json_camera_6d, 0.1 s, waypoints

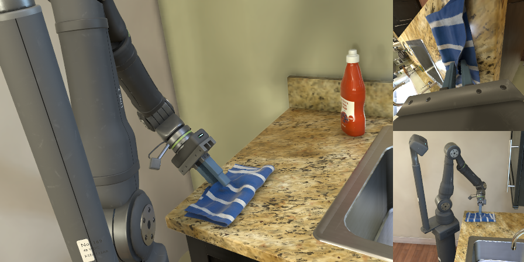R 57 118 926, 68 72 -13, -45 55 70, 14. Camera 1432, -16 -90 -41
{"arm": {"position": [0.057, 0.118, 0.926], "rotation": [-0.578, 0.420, -0.700, -0.447, 0.555, 0.702], "gripper": 0.014}}

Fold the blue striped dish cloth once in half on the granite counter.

{"arm": {"position": [0.047, 0.104, 0.927], "rotation": [-0.579, 0.419, -0.700, -0.446, 0.556, 0.702], "gripper": 0.014}}
